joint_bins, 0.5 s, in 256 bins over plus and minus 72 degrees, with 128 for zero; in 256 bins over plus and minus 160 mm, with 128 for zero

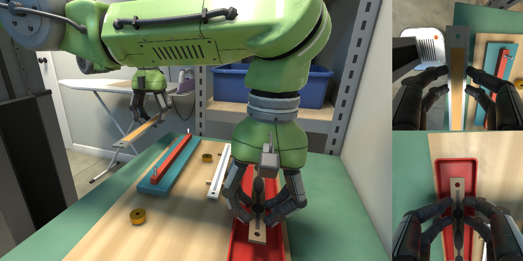R joints 5 33 24 35 143 113 -38, 640 -248 65, 0 0 -100, -100 8 0, 14, tips 18 -14 144, 18 16 145, -18 16 145, -18 -15 145. L joints -29 -30 53 90 119 149 -36, 354 46 91, 0 0 -100, 100 -7 0, 24, tips 18 19 145, 18 -21 146, -18 -21 146, -18 20 145. Torso joints 805. Base. Camera 598 -518 297, -18 91 -37, 98 19 -1

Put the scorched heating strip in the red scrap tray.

127 130 123 127 128 122 132 1 128 128 128 128 127 127 128 128 128 128 128 128 128 128 128 128 128 128 128 20 128 128 128 128 128 128 128 128 128 128 128 128 128 128 128 128
